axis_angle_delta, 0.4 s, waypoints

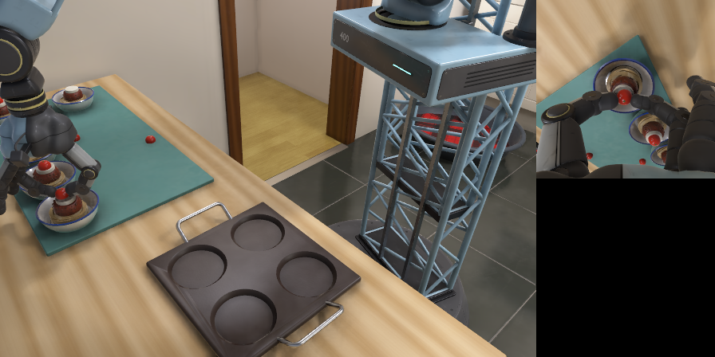R 811 16 58, -1 1 -100, 95 -31 -1, 17, tips 0 -23 157, 30 102 172, 0 17 160, -30 103 173. Base. Camera 694 754 552, -31 -75 -59, -92 39 -1

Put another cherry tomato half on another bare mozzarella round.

position: 0.0 0.0 -0.5; gripper: 0.2; thumb: 0.0 0.2 -0.1; middle: 0.0 -0.4 -0.2; ring: 0.0 0.0 0.0
base: 0.0 0.0 0.0
